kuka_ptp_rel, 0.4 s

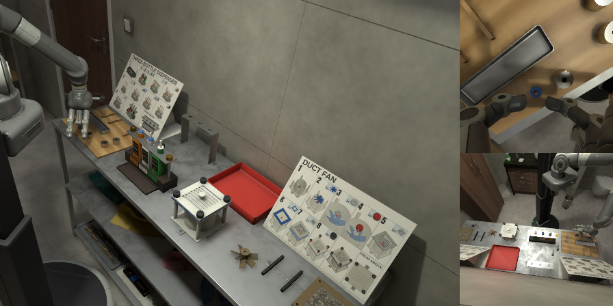R joints -39 73 -48 102 64 54 102, 583 9 46, 0 0 -100, -98 -20 0, 27, tips 0 -27 158, 30 125 157, 0 24 160, -30 124 157. Torso joints 937. Base. Camera -779 -708 978, 82 2 -57, 11 -99 13

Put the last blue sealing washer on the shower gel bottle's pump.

PTP_REL {A1 0.42, A2 1.03, A3 0.66, A4 -0.77, A5 0.86, A6 -0.55, A7 -0.01}
GRIP(27.1)
